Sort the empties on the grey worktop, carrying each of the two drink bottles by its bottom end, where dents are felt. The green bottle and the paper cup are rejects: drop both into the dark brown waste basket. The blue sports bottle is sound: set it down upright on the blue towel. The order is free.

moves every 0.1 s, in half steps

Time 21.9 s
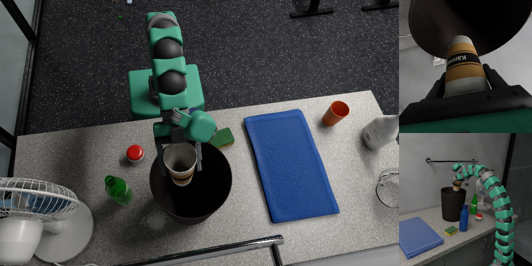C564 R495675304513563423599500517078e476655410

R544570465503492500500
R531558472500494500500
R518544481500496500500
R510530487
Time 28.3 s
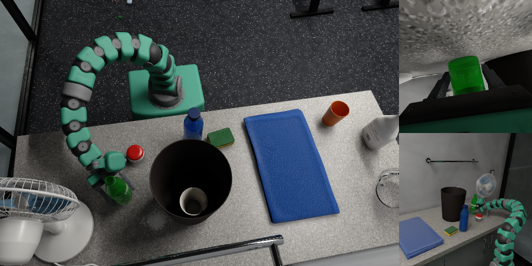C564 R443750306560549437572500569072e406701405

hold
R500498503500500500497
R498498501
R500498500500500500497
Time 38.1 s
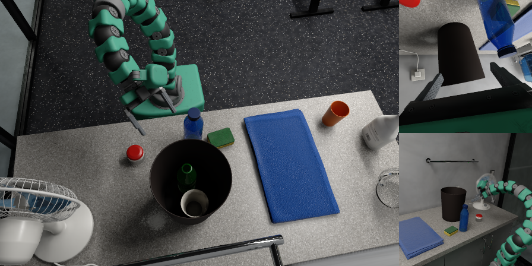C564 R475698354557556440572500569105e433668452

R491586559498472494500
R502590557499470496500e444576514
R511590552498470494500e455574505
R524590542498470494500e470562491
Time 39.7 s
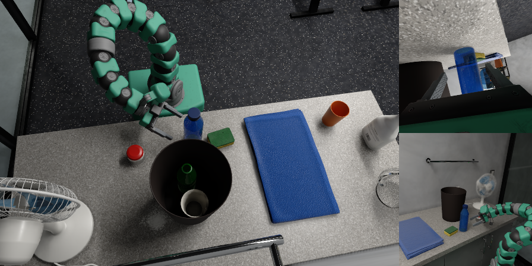C564 R487740370583547471534499594090e417693445

R532516489498500501495
R543522486
R547524485500500500495
R544522485
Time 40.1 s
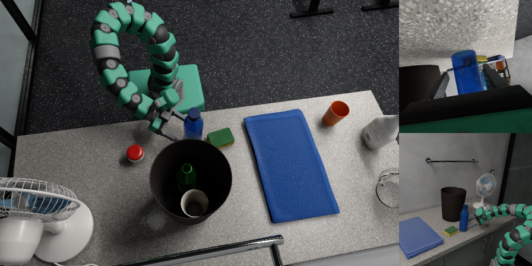C564 R496745367583547471533500594080e419694439

R538520487500500500497
R530516489
R523510494
R518506493
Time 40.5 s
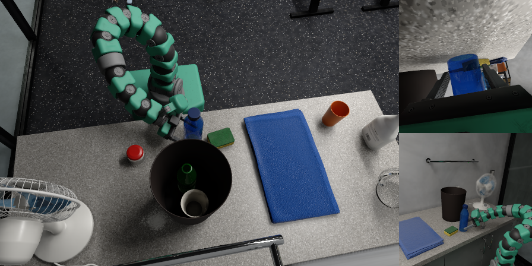C564 R503749365583547471533500594077e420696432

R509504495
R502500499
hold
R500498500500500500495
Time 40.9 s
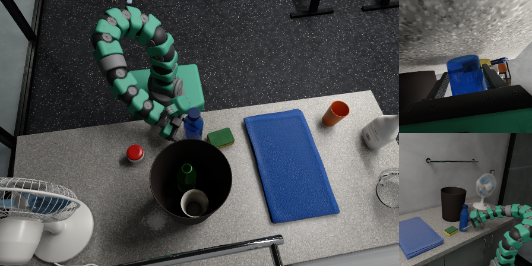C564 R504750364583547471533500594077e421697431

hold
hold
R500496500500500500495
hold
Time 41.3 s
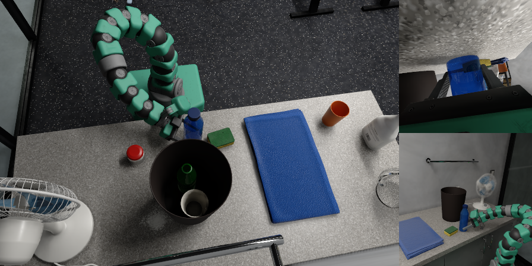C564 R504750364583547471533500594069e421697431

R500498500500500500495
hold
hold
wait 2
R498486501
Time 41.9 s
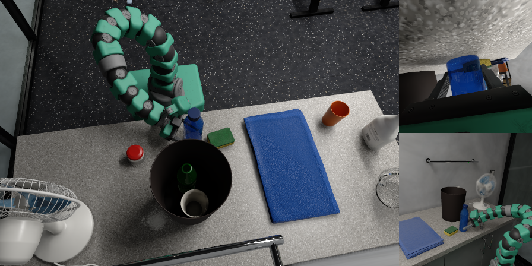C564 R504750364583547471533500594069e421697431

R498472501
R501460502
R503450500
R502436499
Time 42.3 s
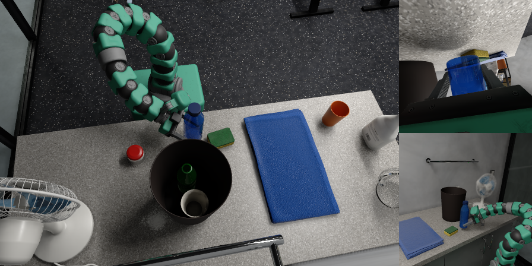C564 R504742364583548471533500594069e423692434

R500424500
R500426500
R502436499e514468514
R502450499e513474510
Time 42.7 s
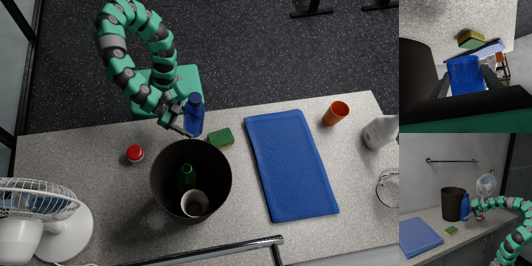C564 R504725364583548471533500594069e426683437

R500466500
R500482500
R500492500
hold
hold
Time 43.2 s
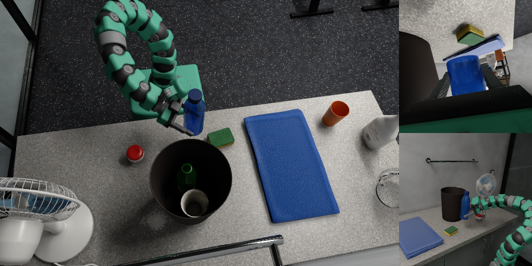C564 R504722364583547471533500594069e427681438

R513498497
R528498493
R545496489500502500500
R560494485499504498500
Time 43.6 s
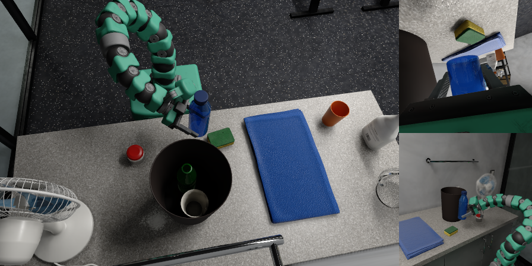C564 R510722362583548471534499594069e430680435

R577492481499506498500
R592490477499508498500
R599486476497508500500
R604482476497510500500
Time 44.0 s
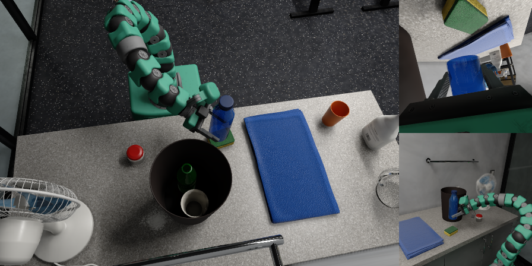C564 R529721357581548467538500593069e443675427

R606482476499512498500
R607482473499514498500
R607482473497516497500
R608484477497516497500
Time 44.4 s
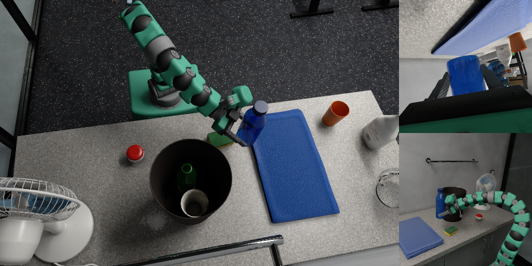C564 R550717352578549460546499589069e464669422

R605486474497516497500
R607492473499516498500
R605504474499516498500
R600518478497516497500
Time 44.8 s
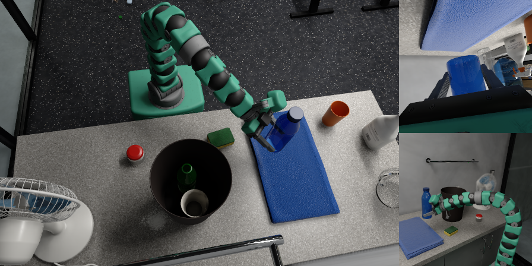C564 R576716345572548450557499582069e490667421

R592542480497516497500
R579564483497514500500
R556582486497510500500
R535584492499506498500
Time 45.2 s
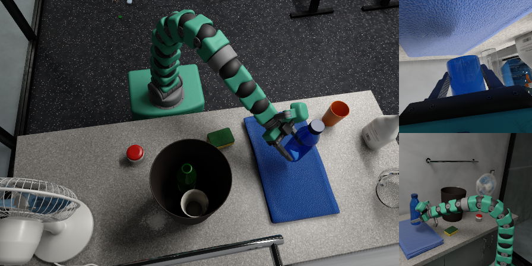C564 R593729341567547443565500576069e510674418

R516576497
R507556499500502500500
R503536500
R501526502
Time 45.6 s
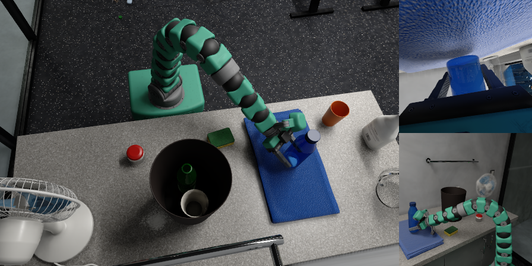C564 R596742341566547442566500575069e512680411

R498520501
R498516501
R500508500
R500500500
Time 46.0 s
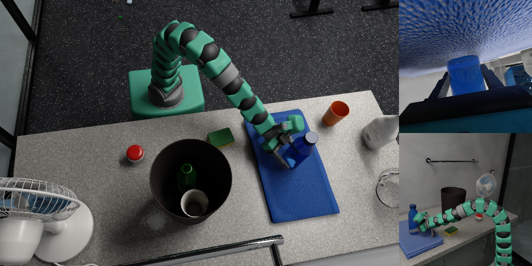C564 R596746341566547442566500575069e512682409

hold
hold
R500500500500500500540
R500498500500500500540
R500498500500500500540
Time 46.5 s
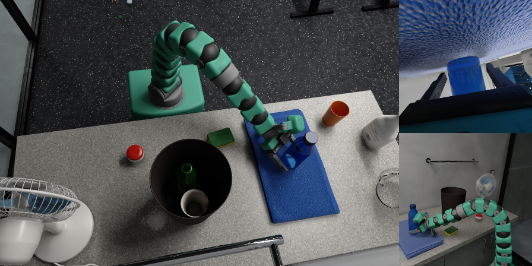C564 R596746341566547442566500575106e512682408

R500498500500500500518
R500496503
R491490508
R481484515
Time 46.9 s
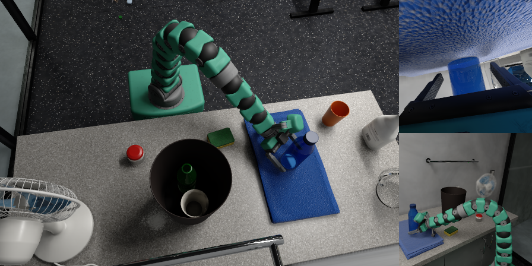C564 R595745341566547442566500575110e511682409

R470474527
R460466537
R453458543
R451452545
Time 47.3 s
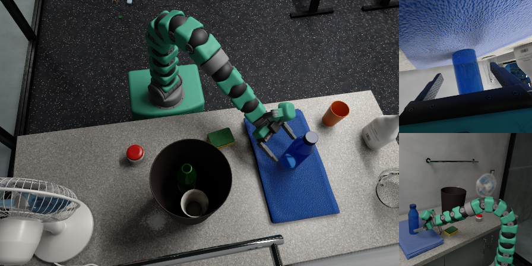C564 R585737350567546442566500575110e503677418

R453442540
R458438534
R465442530
R472452525
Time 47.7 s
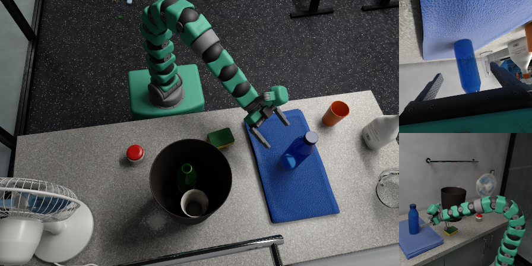C564 R577725357566547442566500575110e495671433

R479462519e495488548
R488472510e502494534
R494486505e501498514
Re500500503
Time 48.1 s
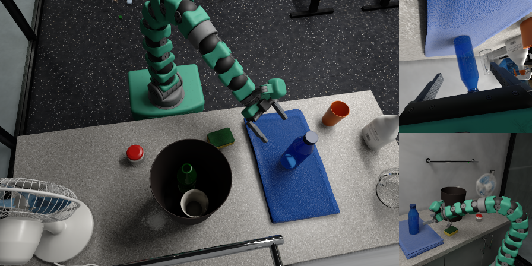C564 R574721360566547442566500575110e494669440

hold
hold
hold
hold
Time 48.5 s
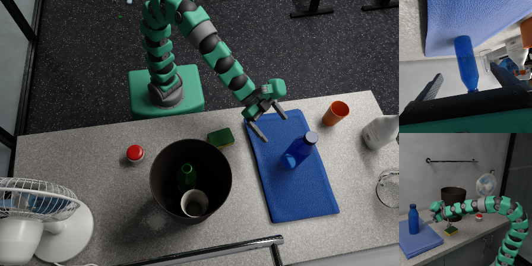C564 R574721360566547442566500575110e494669440

hold
hold
hold
hold
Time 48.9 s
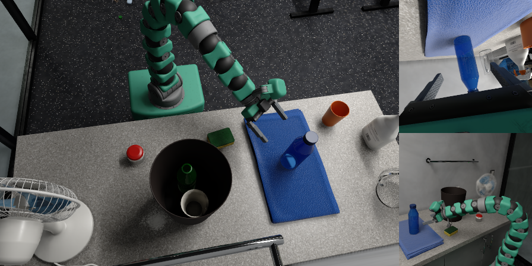C564 R574721360566547442566500575110e494669440

done
